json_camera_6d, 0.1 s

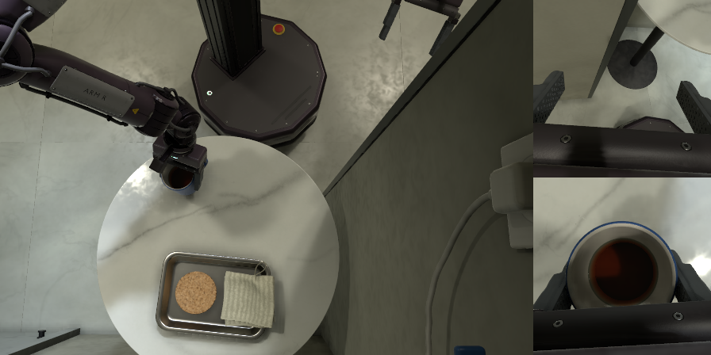R -208 2 1013, -16 60 79, -94 -34 7, 79. L 307 -292 904, -29 80 53, -96 -25 -16, 110. Camera 1773, -1 -18 -98
{"right": {"position": [-0.208, 0.002, 1.013], "rotation": [-0.311, 0.728, -0.611, -0.937, -0.341, 0.072], "gripper": 0.079}, "left": {"position": [0.307, -0.292, 0.904], "rotation": [0.001, 0.550, -0.835, -0.956, -0.245, -0.163], "gripper": 0.110}}

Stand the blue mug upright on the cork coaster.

{"right": {"position": [-0.208, 0.006, 1.001], "rotation": [-0.312, 0.726, -0.612, -0.937, -0.341, 0.074], "gripper": 0.064}, "left": {"position": [0.307, -0.291, 0.904], "rotation": [0.001, 0.549, -0.836, -0.956, -0.245, -0.163], "gripper": 0.110}}
